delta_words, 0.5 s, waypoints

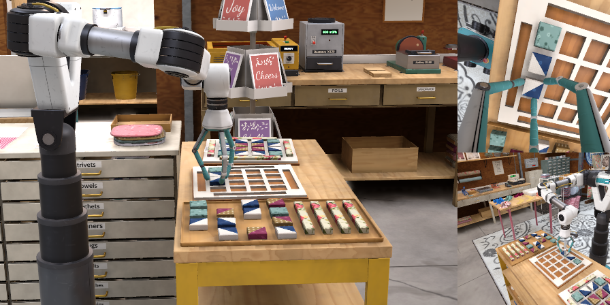R -35 573 1901, 0 100 0, 98 0 -20, 49, tips 0 -30 199, 27 16 199, -26 16 199. Base. Camera 605, 0 25 97, 100 1 0

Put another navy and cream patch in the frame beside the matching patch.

R right 1 down 2 open 5t500498500i502501500m498502500 B500500500
